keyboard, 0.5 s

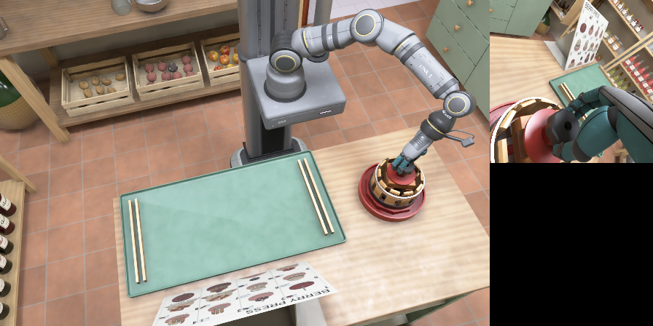R 403 952 556, 0 100 0, -88 0 -47, 40, tips 8 13 104, 21 66 106, 5 65 105. Base. Camera 1128, -5 85 52, 100 5 0

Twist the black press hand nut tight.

> z3 thumb -13 -22 4 index 3 14 1 middle 0 10 2
